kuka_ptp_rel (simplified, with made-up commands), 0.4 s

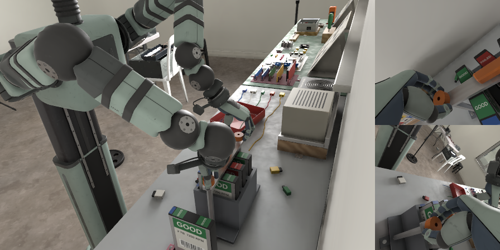R joints 113 12 18 73 -20 -62 -106, 506 -115 187, -1 0 -100, -54 84 1, 21, tips 15 21 104, 18 55 105, 3 56 105, -10 51 103. L joints 124 1 40 109 52 14 27, 509 86 187, -1 0 -100, -96 -28 1, 22, tips 13 -23 104, 18 -57 105, 3 -58 105, -11 -51 102. Torso joints 816. Base. Camera 758 -570 650, -46 73 -51, 87 48 -11

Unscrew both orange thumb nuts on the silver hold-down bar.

R: PTP_REL {A1 -2.96, A2 -3.85, A3 -1.25, A4 -7.33, A5 -3.86, A6 -9.71, A7 -6.30}
R: GRIP(22.9)
R: SET_thumb({thumb_x 0.8, thumb_y -16.0, thumb_z 4.0})
R: SET_index({index_x 1.5, index_y 7.6, index_z 1.8})
R: SET_middle({middle_x -0.2, middle_y 4.4, middle_z 1.2})
L: PTP_REL {A1 -1.73, A2 -4.94, A3 1.64, A4 -5.69, A5 7.91, A6 -8.09, A7 12.64}
L: GRIP(23.4)
L: SET_thumb({thumb_x -2.9, thumb_y 10.1, thumb_z 2.3})
L: SET_index({index_x 0.6, index_y -8.7, index_z 1.9})
L: SET_middle({middle_x -0.8, middle_y -4.6, middle_z 1.4})
